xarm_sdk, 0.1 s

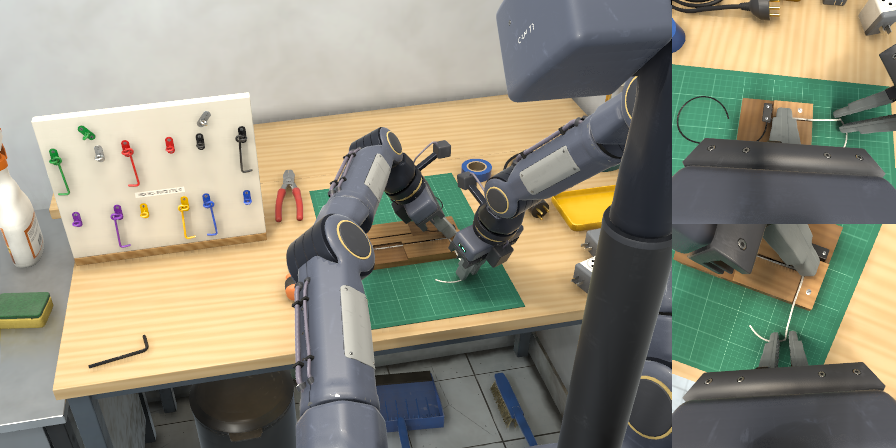R 522 -186 19, 36 9 -93, 26 -97 0, 14. L 619 -196 34, -10 -58 -81, -99 16 0, 0. Camera -367 334 863, 77 -25 -59, -34 -94 -4
right.set_servo_cartesian([522.0, -186.5, 19.0, 179.9, -22.0, 14.9])
right.set_gripper_position(108)
left.set_servo_cartesian([619.4, -195.8, 33.6, -180.0, -36.0, -99.3])
left.set_gripper_position(0)

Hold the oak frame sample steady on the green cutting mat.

right.set_servo_cartesian([517.8, -188.7, 29.1, 179.9, -21.9, 15.0])
left.set_servo_cartesian([618.9, -196.1, 33.6, -177.9, -35.9, -102.8])
left.set_gripper_position(3)
